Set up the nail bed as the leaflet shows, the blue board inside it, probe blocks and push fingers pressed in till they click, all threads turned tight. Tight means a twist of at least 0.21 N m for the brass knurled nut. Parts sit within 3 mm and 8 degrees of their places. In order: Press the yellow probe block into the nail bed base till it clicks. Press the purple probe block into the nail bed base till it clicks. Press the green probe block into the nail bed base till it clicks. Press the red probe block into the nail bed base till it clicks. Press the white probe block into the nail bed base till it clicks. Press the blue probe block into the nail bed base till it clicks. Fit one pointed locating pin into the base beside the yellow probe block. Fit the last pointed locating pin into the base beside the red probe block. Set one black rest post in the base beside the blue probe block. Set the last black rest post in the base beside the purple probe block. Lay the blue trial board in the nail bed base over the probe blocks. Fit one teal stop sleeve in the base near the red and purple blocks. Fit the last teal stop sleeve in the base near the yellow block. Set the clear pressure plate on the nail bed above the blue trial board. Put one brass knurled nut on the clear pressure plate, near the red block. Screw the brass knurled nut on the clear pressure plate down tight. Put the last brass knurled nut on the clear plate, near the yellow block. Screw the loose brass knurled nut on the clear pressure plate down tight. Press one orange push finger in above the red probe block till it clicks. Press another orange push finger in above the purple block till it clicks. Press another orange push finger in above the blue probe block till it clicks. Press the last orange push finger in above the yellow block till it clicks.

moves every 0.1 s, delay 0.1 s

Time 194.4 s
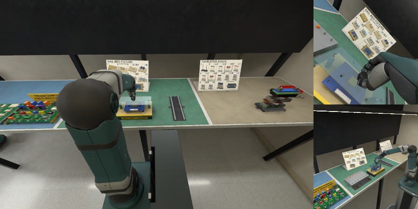C543 R454618400501600504492496600023t515527624i521564626m504565625e465531289 E408543

hold
R500501500
R500502500
R500503500
R500503499
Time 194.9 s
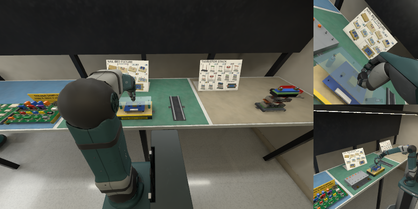C543 R454619400501600504491497600023t515527624i521564626m504565625e465532289 E408543

R500503499
R500503500
R500502500
hold
Rt501513497m500498500
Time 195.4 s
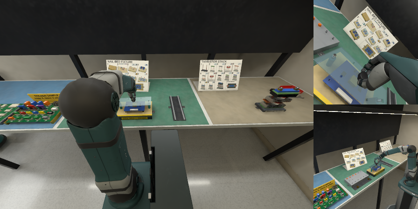C543 R454621400501600504491496600023t515527624i521564626m504565625e465532290 E408543

hold
hold
R500494500500500500500
R500489500
R500490500
hold
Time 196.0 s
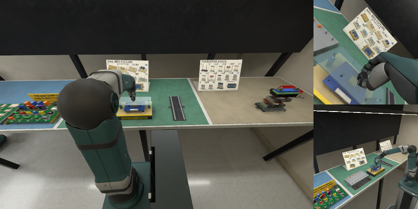C543 R454618400501600504491496600023t515527624i521564626m504565626e465531289 E408543

hold
hold
hold
R501500500501501500500
R501501500502501501500
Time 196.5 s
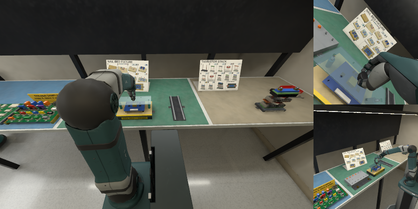C543 R454618400501600504491496600023t515527624i521564626m504565626e465531289 E408543

R501501500
R500502500
R500503500
R500503500
R500502500
